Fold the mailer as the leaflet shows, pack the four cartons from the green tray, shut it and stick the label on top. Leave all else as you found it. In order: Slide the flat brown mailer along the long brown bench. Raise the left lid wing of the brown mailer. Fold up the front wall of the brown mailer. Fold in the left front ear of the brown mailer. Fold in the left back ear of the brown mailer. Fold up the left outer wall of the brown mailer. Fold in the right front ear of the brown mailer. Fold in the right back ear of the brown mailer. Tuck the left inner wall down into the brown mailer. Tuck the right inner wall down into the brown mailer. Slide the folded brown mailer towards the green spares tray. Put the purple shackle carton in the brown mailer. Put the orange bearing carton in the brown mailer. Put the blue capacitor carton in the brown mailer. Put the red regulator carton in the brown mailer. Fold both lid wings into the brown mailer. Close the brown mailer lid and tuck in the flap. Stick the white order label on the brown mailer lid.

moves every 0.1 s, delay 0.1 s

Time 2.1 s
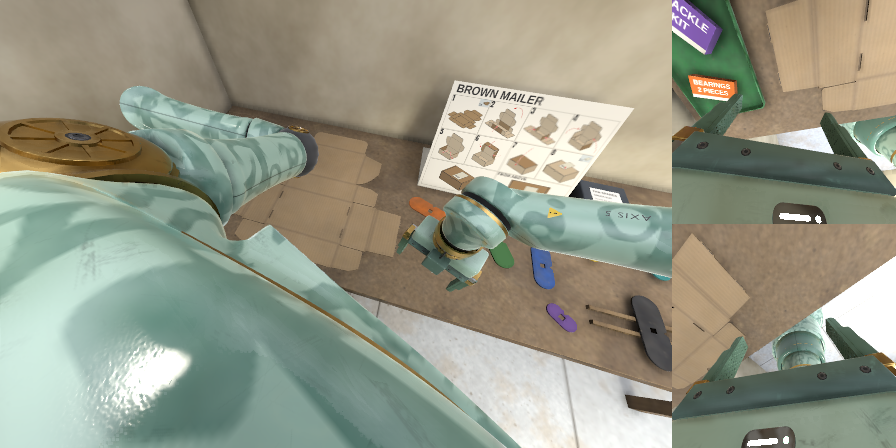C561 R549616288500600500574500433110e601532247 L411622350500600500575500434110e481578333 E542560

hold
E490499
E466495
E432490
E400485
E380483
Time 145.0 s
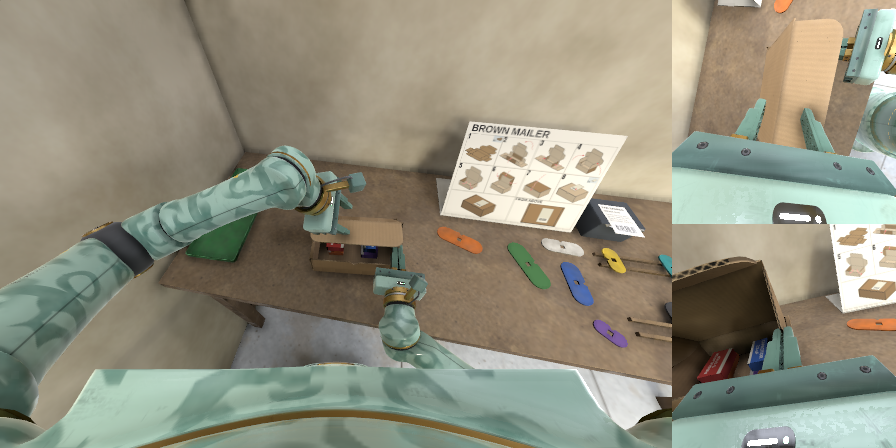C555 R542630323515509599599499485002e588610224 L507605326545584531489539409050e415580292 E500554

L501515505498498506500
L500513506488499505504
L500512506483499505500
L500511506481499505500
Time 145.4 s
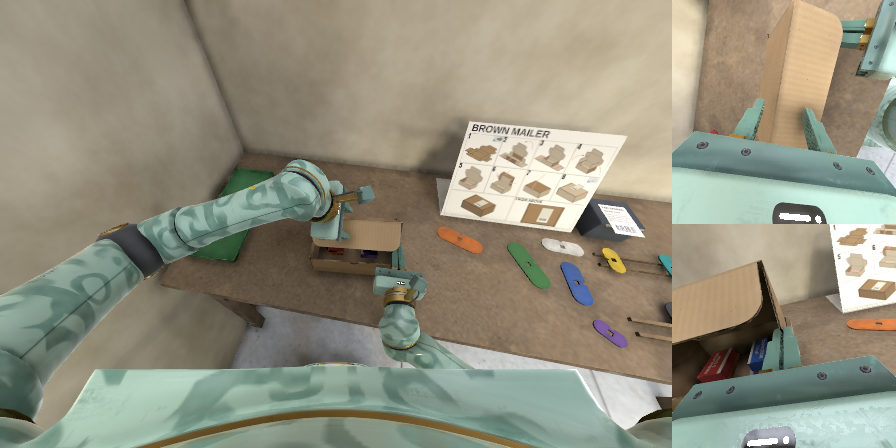C555 R542630323515509598599499485002e588610224 L508611328537587531489538408053e419580293 E500554

L501511505481499505500
L500510505482499505500
L500509505486499505500
L500508505492499504490
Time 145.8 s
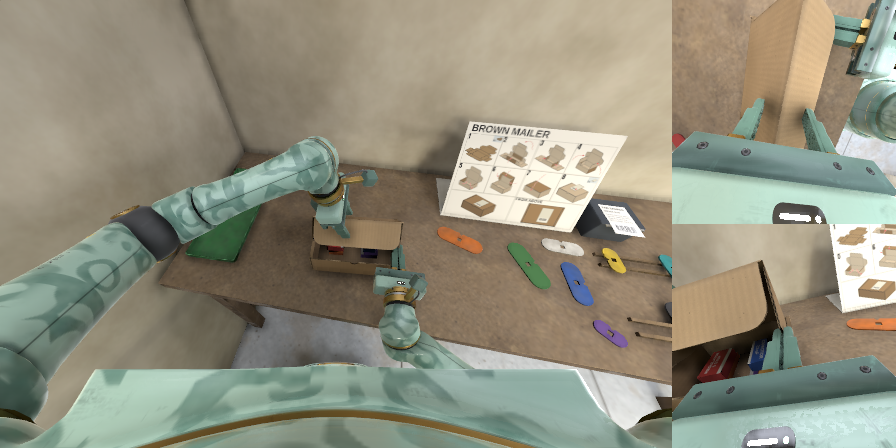C555 R542630323515510598599499485002e588610224 L508615330530595507488511401054e426575298 E500554

L500507506503499504500
L500508507513499504490
L500508506517499504490
L500507506518499504490
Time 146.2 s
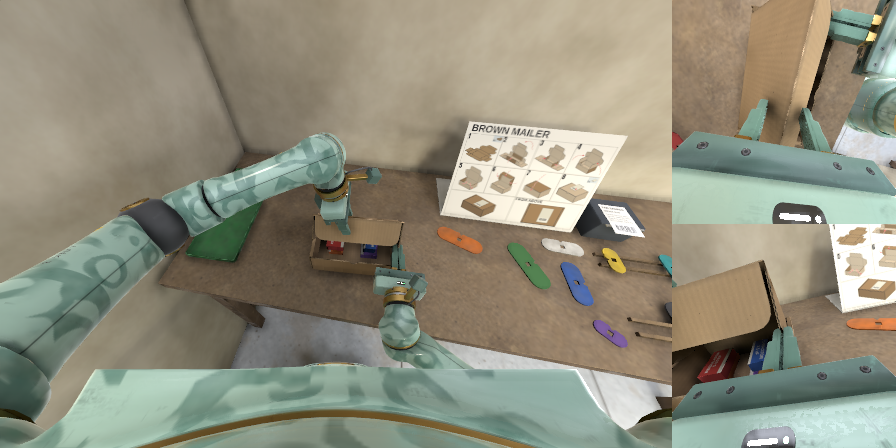C555 R542630323515509598599499485002e588610224 L508617332525597508489511401045e429574299 E500554

L500505504513499503497
hold
hold
R501499499501500500515 L499503500
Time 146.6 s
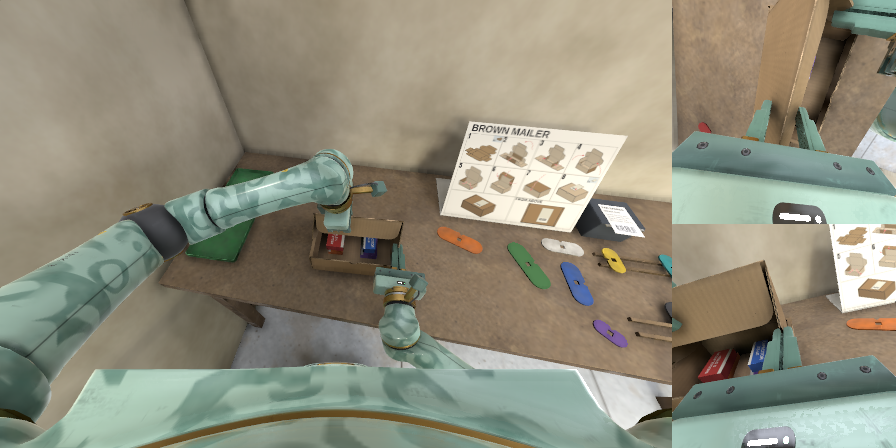C555 R542630323515510598599499485002e588610224 L508618334521594526489529405035e429575298 E500554

L499503500
R501499497
R499500492
R497498477e503497487
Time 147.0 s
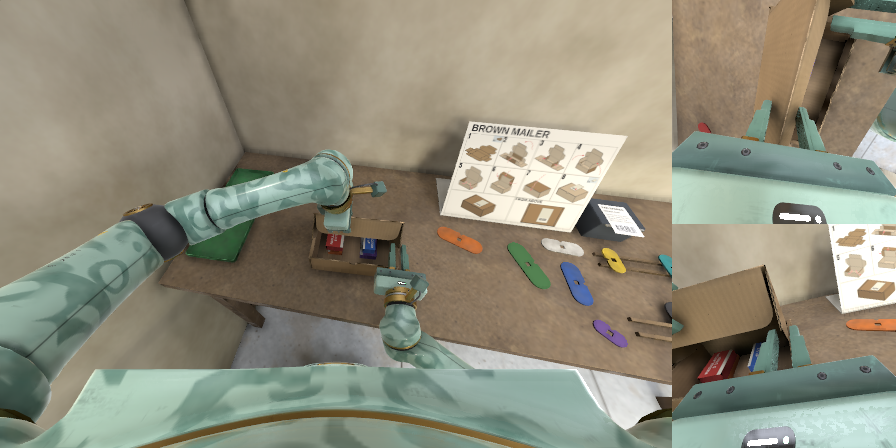C555 R542630323515509598599499485017e588610223 L508618334521594526489529405035e429576298 E500554

R494497462e504495477 L499503500501500500500
R493496452e503492469 L498508498506500500500
R495495451e504490468 L497513496512500499500e492518487
R508491462e514487475 L496516495516500499500
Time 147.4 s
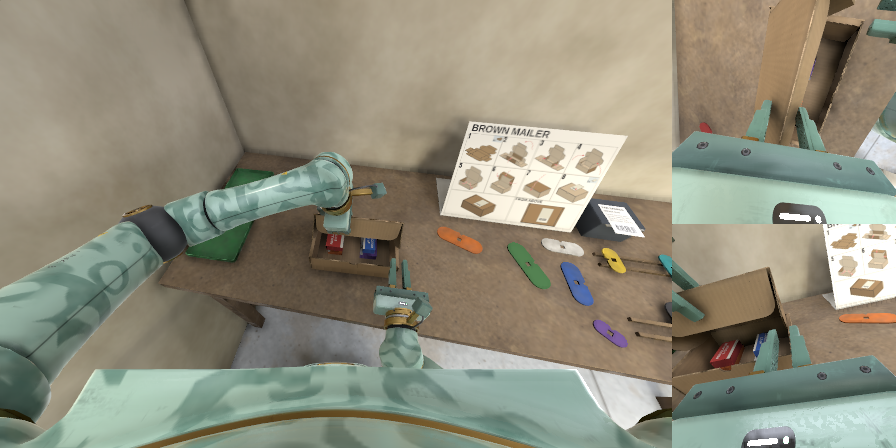C555 R540629312515509598599499485017e590608215 L508618334521594527489530405035e428577297 E500554

R524489476e525483483 L496516495516500499500
R533487484e531479487 L497516495516500498500
R532488486e529478490 L498516494516500498500
R519492491e518485494 L498517494516500498500
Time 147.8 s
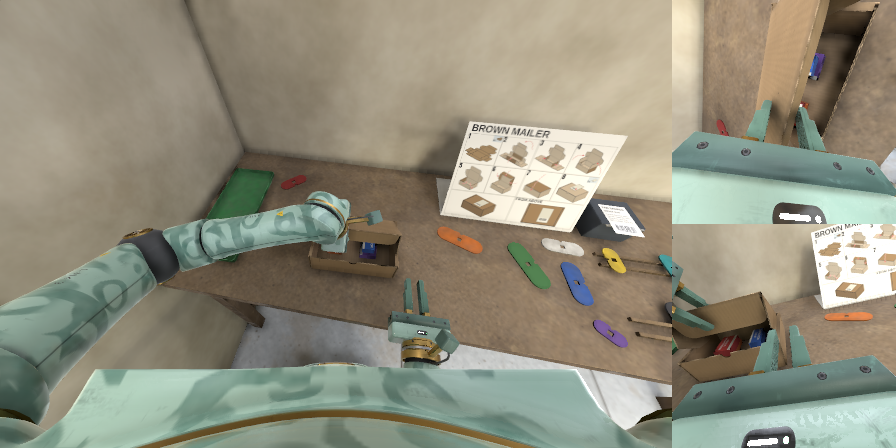C555 R548624296514509599599500486017e599601206 L507624331524584549490553416035e424585291 E500554

R507497497 L498517494516500498500
L498517495515500498500
R500500501 L498516495514500498500
L498510497509500499500
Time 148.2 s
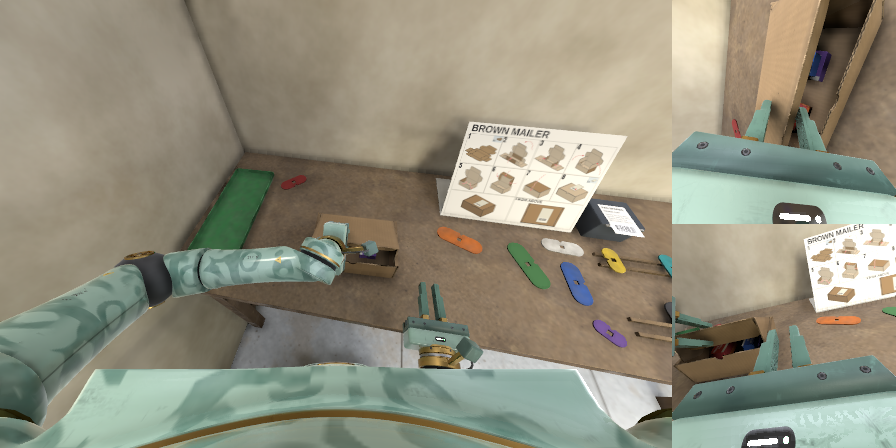C555 R553623294515509599599499485017e604597204 L507631329526569567491571430035e421591284 E500554

hold
L499501499
hold
hold
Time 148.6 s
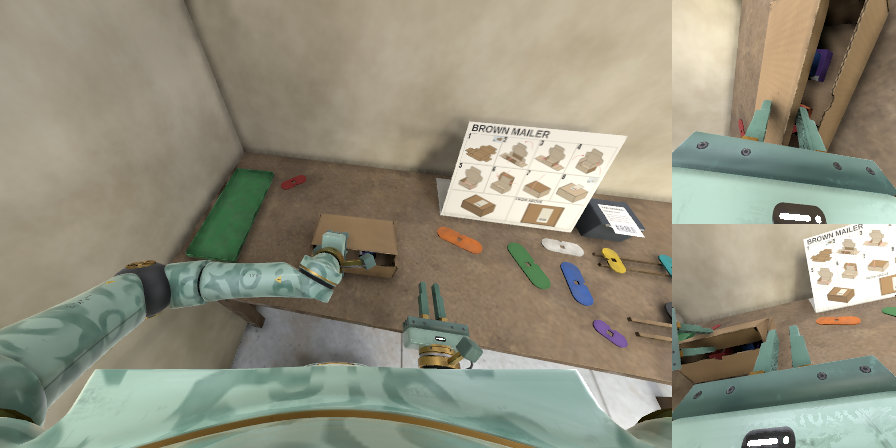C555 R553623294515509599599499485017e604597204 L507633328527563572492577436035e420593281 E500554

L499500497492500501500
L498499495485500502504
L499497495481500503500
L499497495480501503500
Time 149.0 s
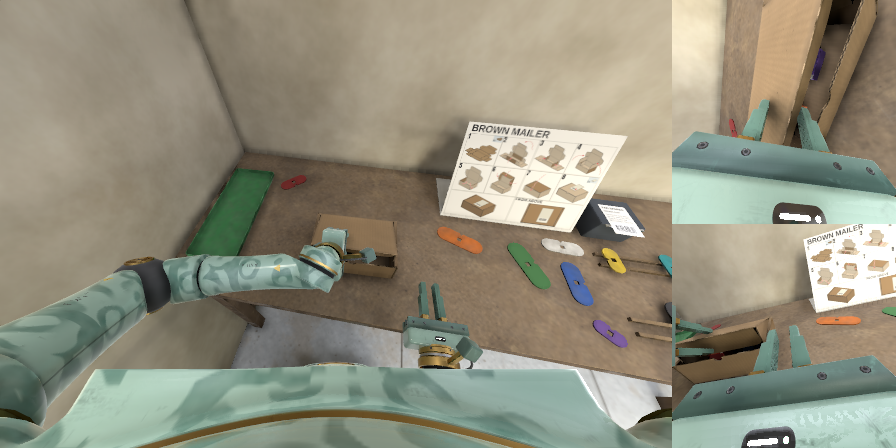C555 R553623294515509599599499485017e604597204 L506633327526571566491569429041e420592283 E500554

L499497495480501503500e504487514
L499497494481501502511e505486514
L499498493481500502500
L498499492480500503512
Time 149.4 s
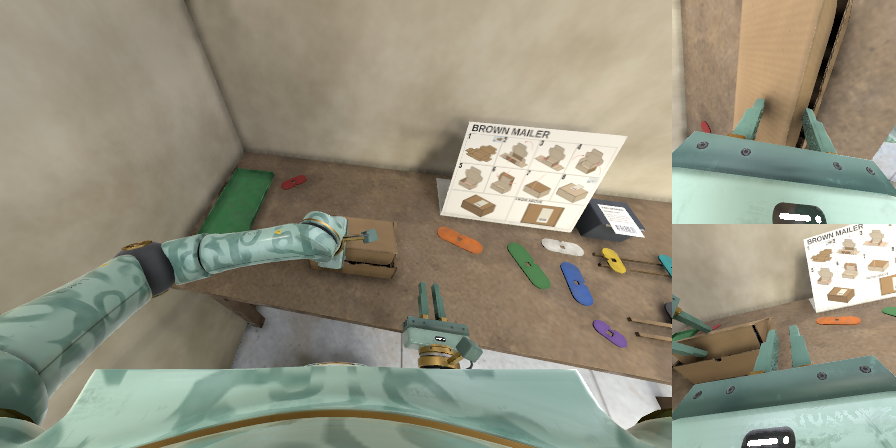C555 R553623294515509599599499485017e604597204 L506631325523588540487544411053e422587288 E500554

L498500490480500503500
L499502490483500502500
L499509492495500501500
L499515494505500500500
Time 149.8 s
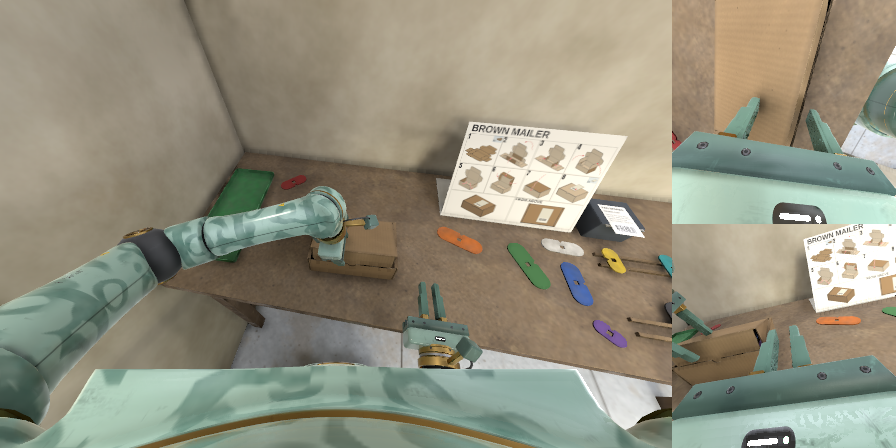C555 R553623294515509599599499485017e604597204 L505632321520596518486521403066e425583292 E500554

L500515496504500499500
L500512497498500500496
L500510499495500501500
L500510499494500501500
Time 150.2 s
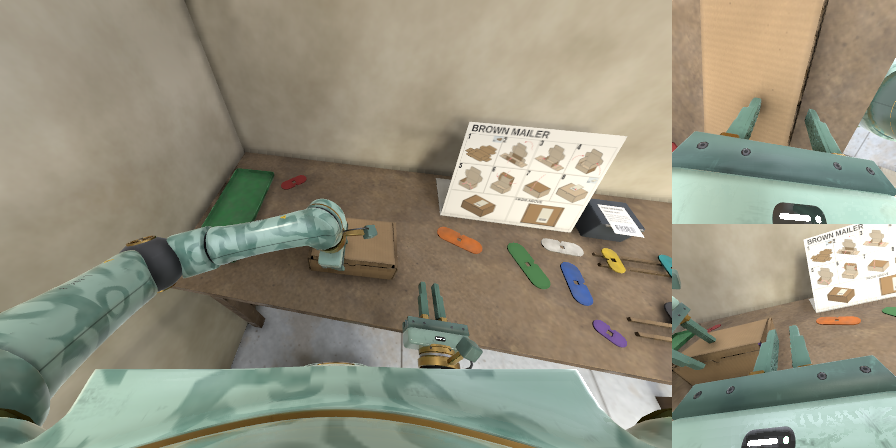C555 R553623294515509599599499485017e604597204 L505637320520596520486523404062e424586290 E500554

L500509499494500500500
L500509500494500500500
hold
L500504500498500501500
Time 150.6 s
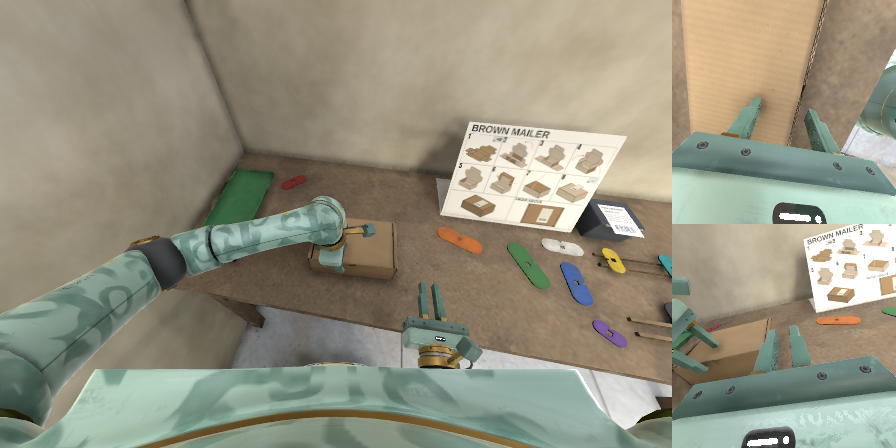C555 R553623294515509599599499485017e604597204 L505640320520597513486516402062e426586290 E500554

hold
hold
L491480501
L482459502499501501496
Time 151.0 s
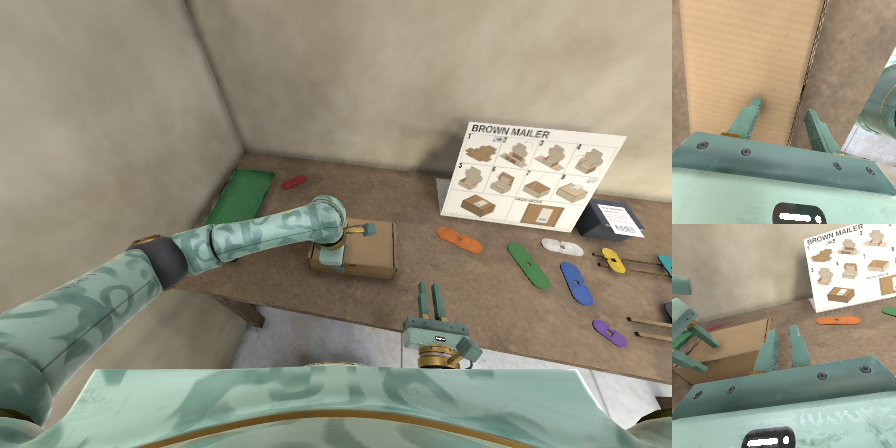C555 R553623294515509599599499485017e604597205 L505640320519597512486515402062e426586290 E500554

L473461504499508507500
L467479503499516514492
L458491505499522519500
L450494506498524520496
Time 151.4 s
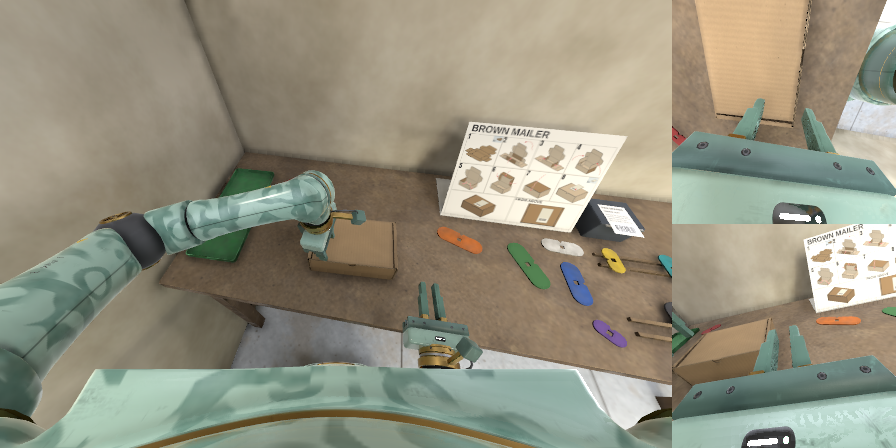C555 R553623294515509599599499485017e604597204 L493627321508599509470511405053e420577295 E500554

L443494508498525521500
L440493508499525522495
L439493509499525522500e479485498
L439493510499525522496
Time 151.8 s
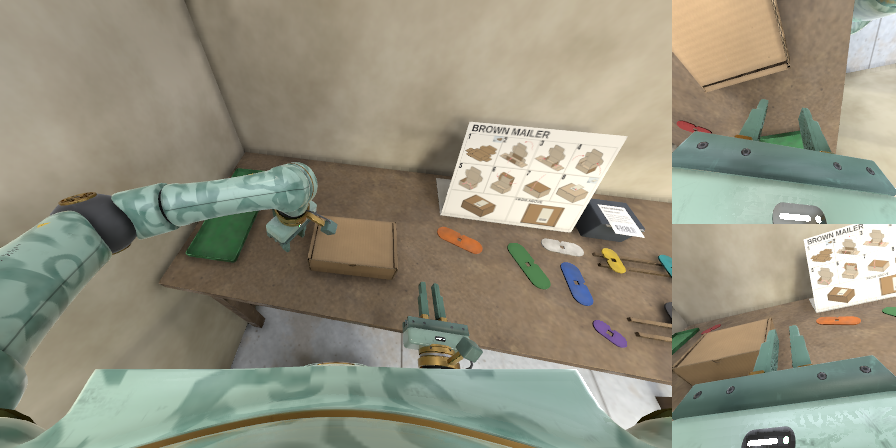C555 R553623294515509599599499485017e604597204 L473625324485599508441498419044e413568297 E500554

L439493510499525522500
L439493510499525522496
L440492510499525522500
L444492510499523521500
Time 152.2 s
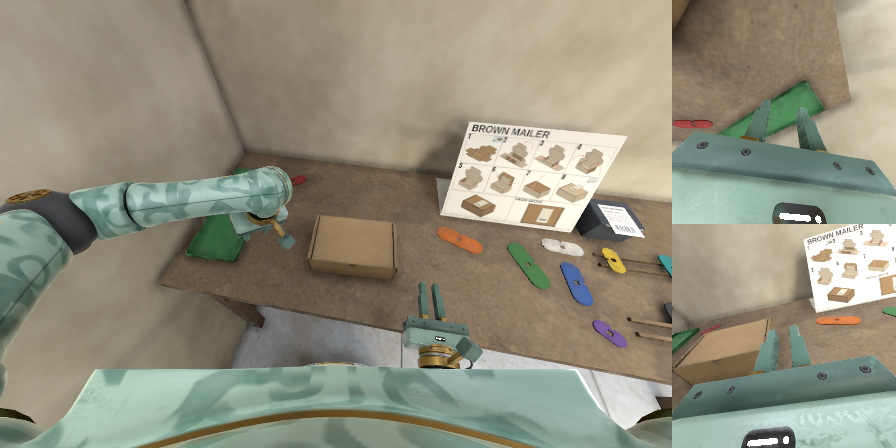C555 R553623294515509599599499485017e604597204 L445622328458589518419472448036e403564294 E500554

L465494507499515513500
L486498503
hold
hold
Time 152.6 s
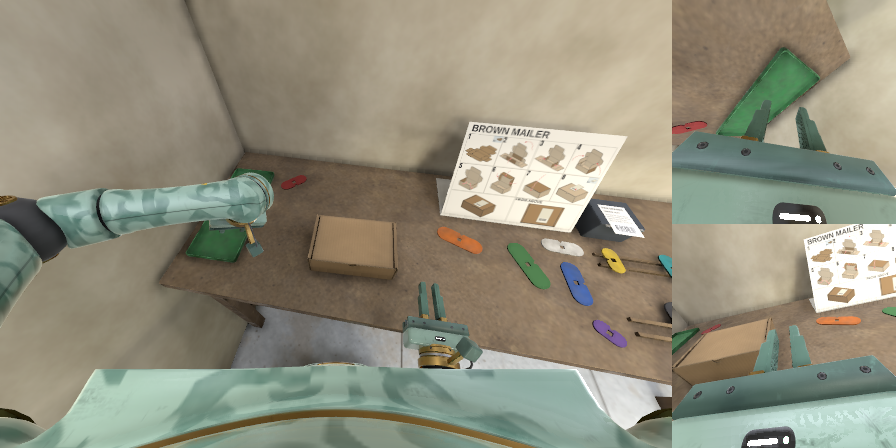C555 R553623294515509599599499485017e604597204 L433620331449582525416459464036e396562290 E500554

hold
L500499499500500501500
B500499499
B501494496
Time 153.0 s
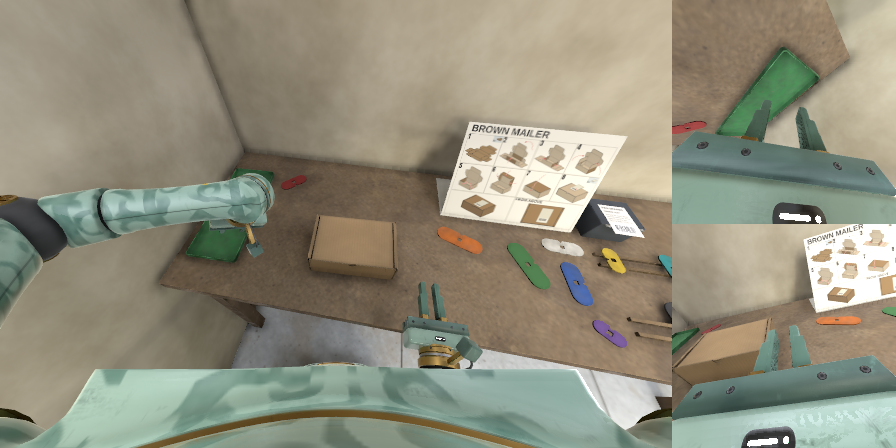C555 R553623294515509599599499485017e604597204 L433620330448582525417458463036e396562290 E500554

L500500500 B502488492
B504481487
B505475482
B505468477
